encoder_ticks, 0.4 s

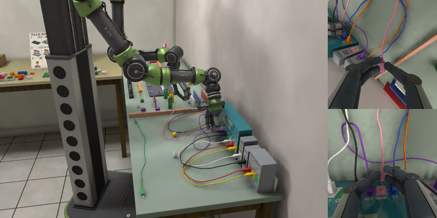R joints -22 23 61 -36 -83 -91, 582 -75 836, -5 6 -100, -45 89 8, 6, tips 0 -12 145, 12 11 147, -12 11 146. L joints -18 -12 112 -10 -108 -17, 429 126 890, 47 -18 -86, -69 53 -49, 5, tips 0 12 145, 12 -10 147, -12 -11 147. Torso joints 726. Base. Camera 597 -1260 1508, -18 88 -44, 98 19 -2
1796,2308,2747,1642,1100,1012,6,0,-12,145,12,11,147,-12,11,146,1845,1916,3323,1930,815,1850,5,0,12,145,12,-10,147,-12,-11,147,726,0,0,2048

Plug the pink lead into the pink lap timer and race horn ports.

1797,2318,2733,1640,1104,1012,0,0,-5,142,12,5,144,-12,4,144,1844,1915,3323,1930,816,1850,0,0,5,143,12,-4,144,-12,-4,144,726,0,0,2048
